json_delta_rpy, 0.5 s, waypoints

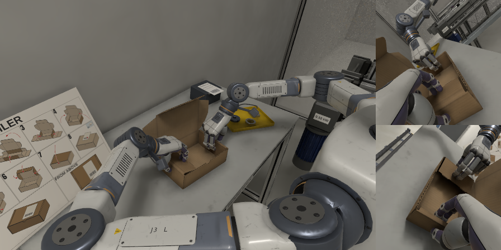R 514 -116 40, 0 -5 -100, 5 100 -5, 4, tips 15 38 123, 24 56 124, 6 57 124, -10 43 56, -22 42 51. L 514 78 62, 1 -29 -96, -3 96 -29, 45, tips 15 -17 124, 23 -76 125, 6 -77 125, -10 -40 66, -21 -39 60. Base. Camera 32 507 675, 59 -57 -57, -66 -75 7

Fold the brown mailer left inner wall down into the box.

{"right": {"position": {"x": 0.2, "y": -1.3, "z": -9.9}, "rotation": {"roll": -0.4, "pitch": 0.3, "yaw": -0.1}, "grip": 0.00, "thumb": {"thumb_x": 3.0, "thumb_y": 24.2, "thumb_z": -10.1}, "index": {"index_x": -2.3, "index_y": -9.9, "index_z": -4.0}, "middle": {"middle_x": -1.0, "middle_y": -11.6, "middle_z": -5.0}, "ring": {"ring_x": -0.1, "ring_y": 0.0, "ring_z": 0.6}, "little": {"little_x": 0.4, "little_y": -0.1, "little_z": 0.4}}, "left": {"position": {"x": 2.2, "y": -1.6, "z": -17.2}, "rotation": {"roll": 13.4, "pitch": 0.5, "yaw": 0.0}, "grip": 0.46, "thumb": {"thumb_x": -0.4, "thumb_y": -1.1, "thumb_z": 0.0}, "index": {"index_x": 0.1, "index_y": -0.2, "index_z": 0.0}, "middle": {"middle_x": -0.1, "middle_y": 0.6, "middle_z": 0.6}, "ring": {"ring_x": 0.6, "ring_y": 0.4, "ring_z": 0.1}, "little": {"little_x": 0.1, "little_y": 0.0, "little_z": 0.5}}}
